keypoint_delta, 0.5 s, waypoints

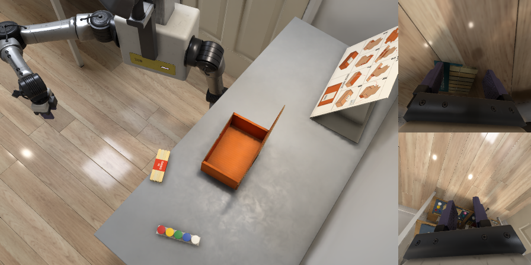R -540 1155 688, 0 100 -2, 0 2 100, 34. L 160 1860 820, 2 100 -5, 94 0 34, 80. Base. Camera 1893, 5 88 47, 100 -6 0

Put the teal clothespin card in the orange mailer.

R500500500 L503519492461501489536500518 B500500500
